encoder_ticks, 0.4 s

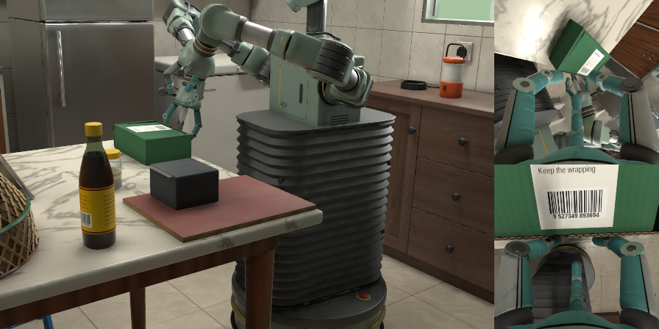R joints 125 23 -120 122 -109 74 12, 457 -88 41, 30 0 -96, -46 -88 -14, 54, tips 0 -35 146, 30 18 147, -30 18 147. L joints 113 42 -90 90 -80 86 5, 532 116 205, 11 -60 -80, 92 -23 31, 45, tips 0 30 147, 26 -16 147, -26 -15 147. Torso joints 137. Base. Camera 1167 1528 453, -49 -83 -27, -86 50 2
3465,2314,685,3437,813,2885,2187,54,0,-35,146,30,18,147,-30,18,147,3331,2530,1026,3071,1140,3027,2102,45,0,30,147,26,-16,147,-26,-15,147,137,0,0,2048

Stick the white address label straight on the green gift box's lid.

3453,2324,677,3383,831,2869,2089,55,0,-36,147,30,18,147,-31,17,147,3331,2530,1026,3072,1140,3027,2102,45,0,30,147,26,-16,147,-26,-15,147,137,0,0,2048
